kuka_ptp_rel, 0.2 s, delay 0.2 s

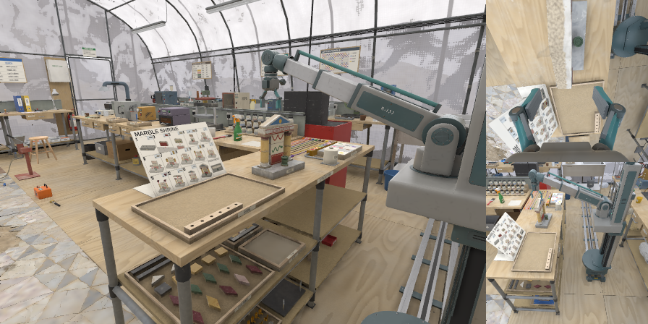R joints -1 112 150 150 0 -112 -85, 755 5 1206, 0 -1 -100, -100 7 0, 87. Torso joints 661. Base. Camera -16 1086 1294, 64 -72 -27, -75 -66 0

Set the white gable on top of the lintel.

PTP_REL {A1 -1.66, A2 0.01, A3 0.9, A4 0.9, A5 0.02, A6 -0.02, A7 1.67}
GRIP(95.9)
